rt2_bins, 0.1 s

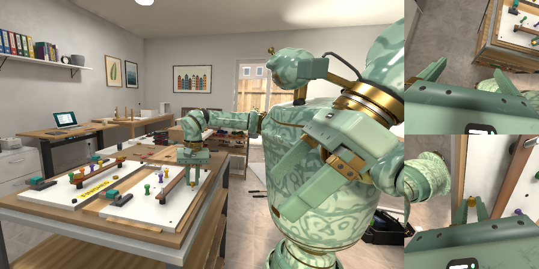R 461 -48 71, 0 0 -100, 100 -3 0, 20. L 369 372 254, 54 -22 -81, -38 -92 -1, 110. Base. Camera 520 610 376, -13 -97 -20, -99 13 2

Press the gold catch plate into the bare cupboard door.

0 127 128 126 129 129 128 255 128 128 128 128 128 128 0 128 128 128
